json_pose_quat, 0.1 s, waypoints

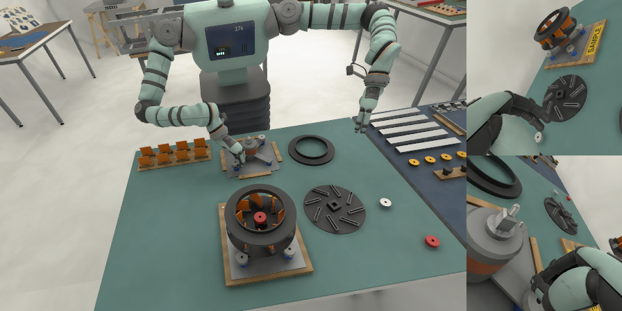R 473 -55 41, -1 0 -100, 72 69 -1, 0, tips 26 48 95, 19 49 105, 5 51 104. L 532 334 171, -1 0 -100, -86 51 0, 48, tips 12 -9 104, 20 -69 105, 5 -69 106. Base. Camera 1098 -90 644, -74 3 -67, 13 99 -10
{"right": {"position": [0.473, -0.055, 0.041], "rotation": [0.003, -0.394, -0.919, 0.002], "gripper": 0.000, "thumb": [0.026, 0.048, 0.095], "index": [0.019, 0.049, 0.105], "middle": [0.005, 0.051, 0.104]}, "left": {"position": [0.532, 0.334, 0.171], "rotation": [0.004, 0.496, -0.868, 0.000], "gripper": 0.048, "thumb": [0.012, -0.009, 0.104], "index": [0.020, -0.069, 0.105], "middle": [0.005, -0.069, 0.106]}, "base": [0.000, 0.000, 0.000]}

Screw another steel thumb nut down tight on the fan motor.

{"right": {"position": [0.470, -0.064, 0.041], "rotation": [0.002, -0.391, -0.920, 0.003], "thumb": [0.019, 0.037, 0.100], "index": [0.019, 0.047, 0.102], "middle": [0.005, 0.050, 0.102]}, "left": {"position": [0.532, 0.332, 0.173], "rotation": [0.001, 0.494, -0.869, -0.001], "thumb": [0.013, -0.009, 0.104], "middle": [0.005, -0.070, 0.106]}}
